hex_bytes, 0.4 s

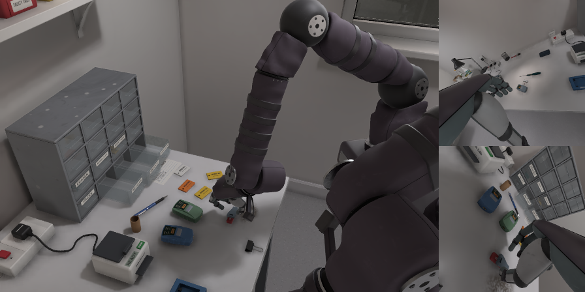R 34 815 780, 12 94 32, -94 0 35, 21, tips 15 16 140, 15 68 140, 6 35 80, -9 32 70, -22 32 63. L 60 513 222, 0 100 0, 98 0 19, 114, tips 15 24 137, 21 -109 141, 4 -109 141, -13 -110 136, -28 -111 118. Camera 1605, 0 60 80, 100 0 0

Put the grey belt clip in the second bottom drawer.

86D7C28ED81F7FD850D078008008008008008008008008008008008008008008007FF800800800800800000800800800800800800800800800800800800800800800
